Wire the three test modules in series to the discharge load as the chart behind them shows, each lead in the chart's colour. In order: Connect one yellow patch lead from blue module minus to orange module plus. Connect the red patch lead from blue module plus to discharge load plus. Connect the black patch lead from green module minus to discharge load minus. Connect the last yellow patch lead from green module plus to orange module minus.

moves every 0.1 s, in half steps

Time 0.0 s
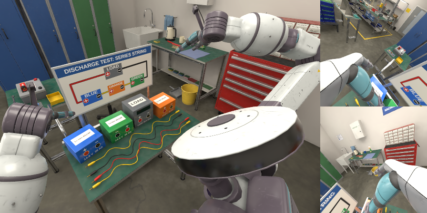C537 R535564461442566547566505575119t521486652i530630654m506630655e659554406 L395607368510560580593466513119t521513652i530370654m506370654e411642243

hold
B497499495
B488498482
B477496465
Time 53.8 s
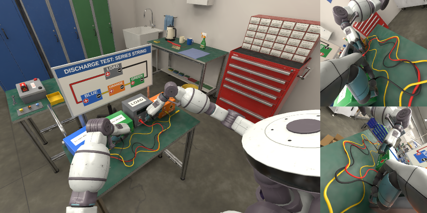C537 R488682452481595525421500439000t525544634i528570636m509556578e618670440 L443680407477595521432500427000t525456633i527430636m509444579e440669276

R496502504t502518491 L493502505t501482491
R495502506499498499500i503482488 L492502506499504499500i503518488
R493500510m500500499 L489500509
R491500513500498500500 L486500512499502499500
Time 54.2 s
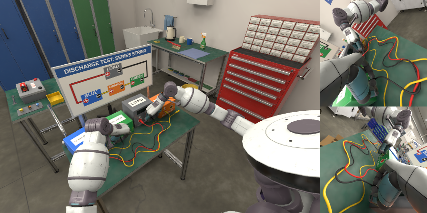C537 R487682453482595524421500438000t525544634i527570636m509556579e616670440 L443681407479595521430500429000t526456633i528430636m509444579e440669277

R491502513500498500500 L485500513500502500500
R489502515500498500500 L485498516
R488502516 L484500518
R489502517500498500500 L485500516
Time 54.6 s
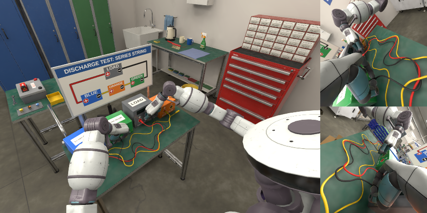C537 R486682454481595524422501437000t526544633i527570636m509556578e615669440 L441681408479595521429500429000t527456633i528431636m509444579e440668278

R491502516 L486500515
hold
Rt500518491i503483490 L490498507500502500500
hold
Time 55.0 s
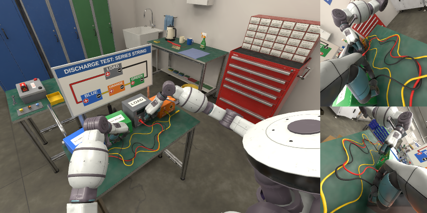C537 R485682455481595524423501436000t527545633i528570636m509556578e614669440 L441681409479595521429500430000t528456633i528431636m509444579e440668279

hold
R495502509
Lt499482490i503517490
hold
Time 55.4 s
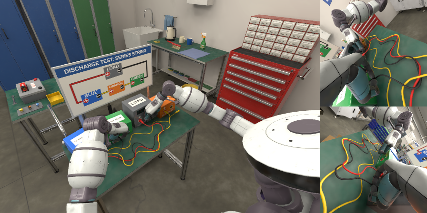C537 R485682455481595524423501437000t528545633i530570636m509556578e614669440 L441681409479595521429500430000t528456634i528431636m509444579e440668279

L493500507
hold
hold
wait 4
L492500506
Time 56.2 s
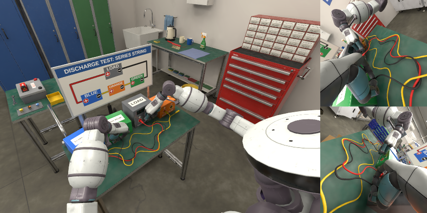C537 R485682455481595524423501437000t528545633i530570636m509556578e614669440 L441681409479595521428500430000t528456634i527431636m509444579e440668280

L490500507
L489502509
L488502510
L488502510
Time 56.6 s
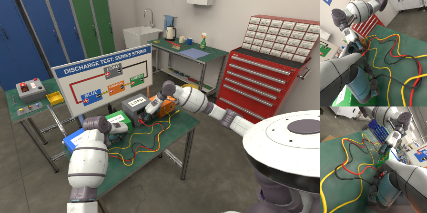C537 R485682455481595524423501437000t528545633i530570636m509556578e614669440 L440681410479595521429500430000t528456634i527431636m509444579e440668280

L488500510
hold
hold
hold
hold
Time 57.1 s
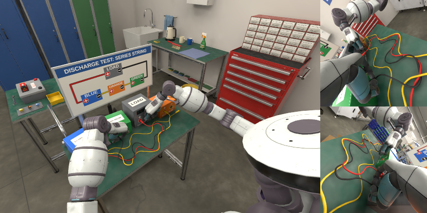C537 R485682455481595524423501437000t528545633i530570636m509556578e614669440 L440681410479595521429500430000t529456634i527431636m509444579e441668280

hold
Lt497482490
Rt500517491
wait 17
Lt496482490
hold
L496500504t495485492i503514492
L499502501t495487492i503512493
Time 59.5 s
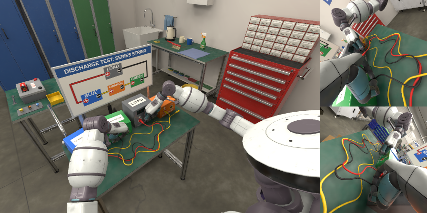C537 R485682455481595524423501437000t528545633i530570636m509556578e614669440 L440681410479595521429500430000t528456634i527431636m509444579e441668280

L499502501t495488493i502511494
Lt495489494
Li500509495
Lt497489494
hold
Lt497490494
hold
Lt497486492i502512493m500501501
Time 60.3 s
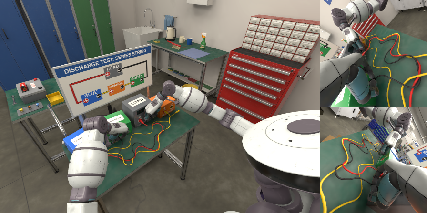C537 R485682455481595524423501437000t528545633i530570636m509556578e614669440 L440682410479595521429500430000t526457634i527431636m509444579e441669280

L496500504t498481489i503516490
L495502506
L492502509499502499500m500500499
L492500512i502516490
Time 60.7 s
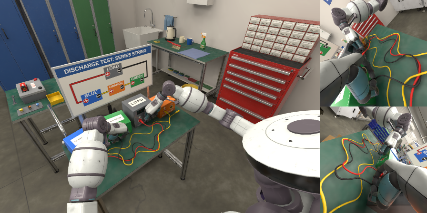C537 R485682455481595524423501437000t528545633i530570636m509556578e614669440 L439682410480596521428500430000t527456634i530431636m509445579e441669280

Rt501517490 L492500514500502500500
L488500516
L484498515500502500500t500482490i503517489
L481494515
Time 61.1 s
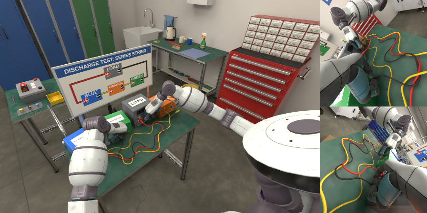C537 R485682455481595524423501437000t529545633i530570636m509556578e614669440 L439683411480596521427500431000t528456634i528431636m509445578e441669282

L481492515
L482494513
hold
hold
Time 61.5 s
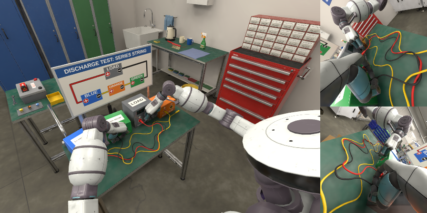C537 R485682455481595524423501437000t529545633i530570636m509556578e614669440 L438683412480595522427500431000t531456634i528431636m509445578e441669282

hold
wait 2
R497502503 L494494503
R500502500 L500494497
R503502497 L507494490
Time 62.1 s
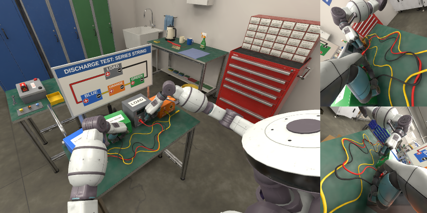C537 R485682455481595524423501437000t528545633i530570636m509556578e614669440 L438682411479595522428500431000t530456634i528431636m509445578e441669282

R504502496 L516496482499502499500
L520498478
L519500479t500483491i502516490
L515500484t500487493i501512492m500499499
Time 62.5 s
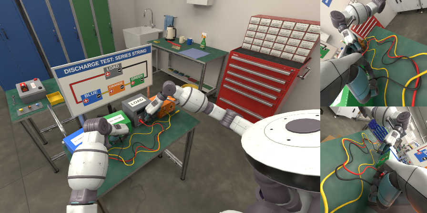C537 R486682455481595524422501437000t527545633i530569636m509556578e615669440 L442682407480596521427500432000t527456634i528431636m509445578e440669278

L510500490t499492496i500508495
Lt500492496
L501500499
Lm500500501
hold
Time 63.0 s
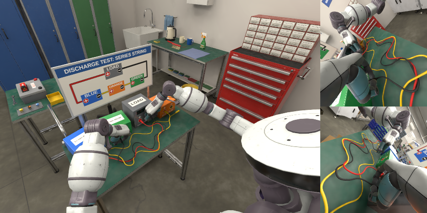C537 R486682455481595524422501437000t527545633i530569636m509556578e615669440 L443682406480596521427500432000t526456634i527430636m509444578e441670277

Rt503517490
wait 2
L501502501497502497500i502508496
L504506501494504492500t501493496i501507496
L509512502488506486500t501494497
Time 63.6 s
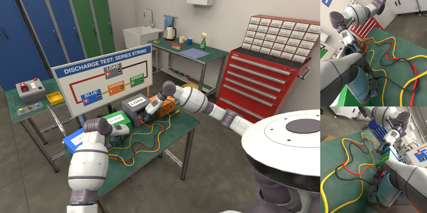C537 R486682455481595524422501437000t527545633i530569636m509556578e615669440 L443683406483597519426500433000t527456634i527430636m509444578e441670278

L510516504485508484500i501506497
L509518505484510482500t500494497
L507516504482508481500
L506516503487506485500t501492496i501507496e504492528
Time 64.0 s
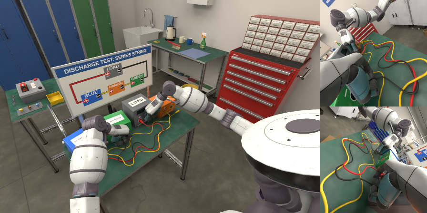C537 R486682455481595524422501437000t527545633i530569636m509556578e615669440 L446687407497600509422503437000t527456634i527430636m509444578e442669286

L504516501491504492500
L500516500496502496500t501496498i501504498
Rt504518490i501483489 L500512500497502497500t499500500i501500500
L500506500497502497500t500501500i500499500
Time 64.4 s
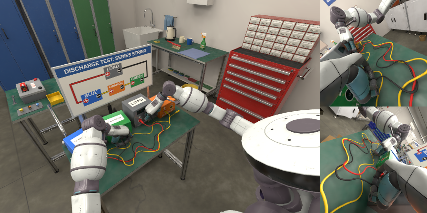C537 R486682455481595524422501437000t527545633i529570636m509556578e615669440 L446690407502600504421504439000t527456634i527430636m509444578e443669288

L500502500t500501500
Rt504516491i503485491 Lt500502500i499499500
Rt504517490i503484490 Lt500502500i499498500
L503500497509498505500t500506500i499494499m500500501
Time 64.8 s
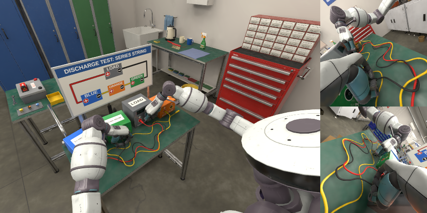C537 R486682455481595524423501437000t528546633i531569636m509556578e615669440 L446690407502600504421504439002t527458634i527428637m509444578e443669289

R503498497t498517490i500482489 L505498494520498516500t499509501i499491499m500501506
L507498490529498522500t498505500i499494499m500500507
L507496490531498523500t498501500m500500507
L504498493523500516500t498497499m500500507
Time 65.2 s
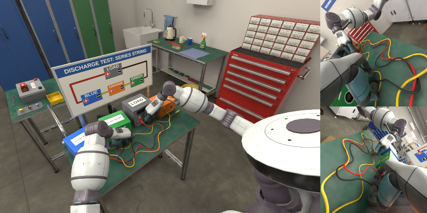C537 R486682454482595523423501437000t526546633i529569636m509556578e615669440 L447690406488597521421504439012t525465634i526421636m509444585e442673278

L503498497t499498499m500501506
Lm500501505
L500502500500500500500m500501503
hold
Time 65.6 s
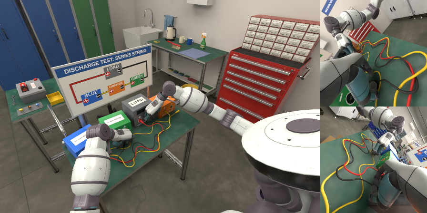C537 R486682454482595523423501437000t526546633i529569636m509556578e615669440 L447690406485596526421504439009t524463633i526421635m509445592e443674275

hold
L501500499500506500500m500500501
L500500497500512500500
L500500497500518500500
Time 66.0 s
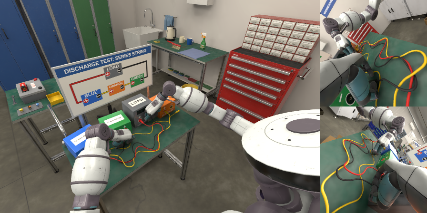C537 R486682454482595523423501437000t526546633i529569636m509556578e615669440 L447690406486596526418504442009t524462633i526421635m509446593e443674276

L498502496500524500500
L498502496500526500500
L498502496500524500500
L498500496500524500500
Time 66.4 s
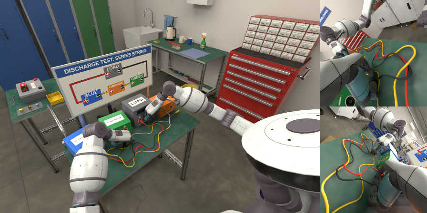C537 R486682454482595523423501437000t526546633i529569636m509556578e615669440 L447690405491595529409504458009t524462633i526421635m509446593e443674279

L498500496500524500500
L498502496499524499500
L498504496497524500500
L500502497499520501500
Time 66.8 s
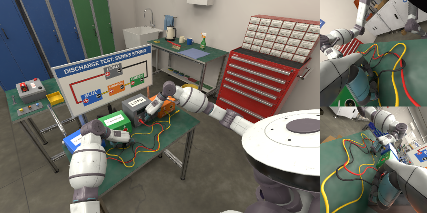C537 R486682454482595523423501437000t526546633i529569636m509556578e615669440 L447691404497595530403505475009t524462633i526421635m509446593e443672283

L500500500500512500500t500499500i500502500
L500500500500506500500t500496500i501505500
L500502500
Lt500496500i501505500
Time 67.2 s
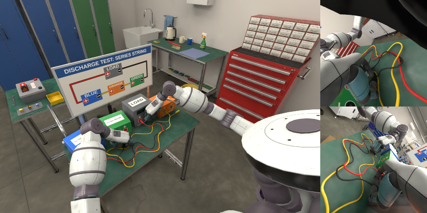C537 R486682454482595523423501437000t526546633i529569636m509556578e615669440 L447691404498595530402504481004t524460633i527425635m509446593e443672285

Lt500497500i500505500
L499502499i500505500
Lt500497500i500505500
Lt500501500i500501500
